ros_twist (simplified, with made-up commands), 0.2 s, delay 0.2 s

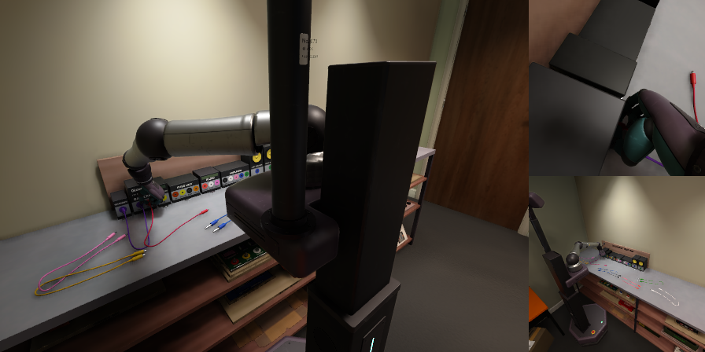R 701 266 32, 30 44 -85, -4 -88 -47, 0, tips 16 37 105, 18 57 108, 6 45 63, -10 44 55, -22 42 50. Base. Camera -313 376 515, 76 -53 -38, -58 -81 -3

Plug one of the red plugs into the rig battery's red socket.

twist: {linear: {x: -0.002, y: -0.004, z: 0.000}, angular: {x: -0.01, y: 0.00, z: 0.02}}
gripper: {position: 0.000}
thumb: {thumb_x: 0.000, thumb_y: 0.000, thumb_z: 0.000}
index: {index_x: 0.000, index_y: 0.000, index_z: 0.000}
middle: {middle_x: 0.000, middle_y: 0.000, middle_z: 0.000}
ring: {ring_x: 0.000, ring_y: 0.000, ring_z: 0.000}
little: {little_x: 0.000, little_y: 0.000, little_z: 0.000}
cmd_vel: {linear: {x: 0.000, y: 0.000}, angular: {z: 0.00}}
